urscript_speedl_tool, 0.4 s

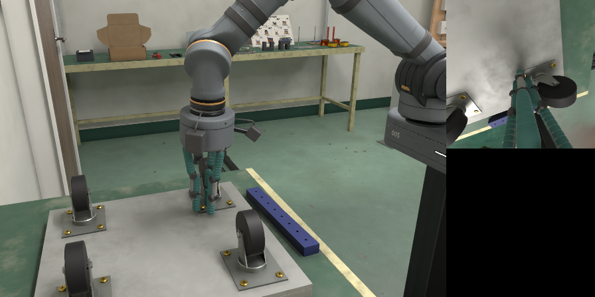R -45 385 698, -6 100 7, -68 -9 73, 20. Base. Camera 1215, -1 36 93, 100 2 0

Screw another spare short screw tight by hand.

speedl(in_tool([0.000, -0.001, 0.006, 0.00, 0.00, 0.00]), a=5)
rq_move(216)
set_base([0.000, 0.000, 0.000])
